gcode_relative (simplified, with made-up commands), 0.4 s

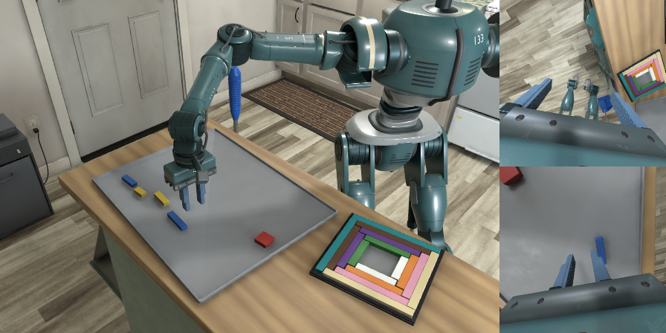R 282 -670 923, 0 0 -100, 50 -87 0, 30. L 497 80 1182, 0 0 -100, 0 -100 0, 110. Base. Camera 1079 -653 1602, -80 12 -59, 15 99 0

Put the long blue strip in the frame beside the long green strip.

M100 (base) 6.1 -40.8 0.0
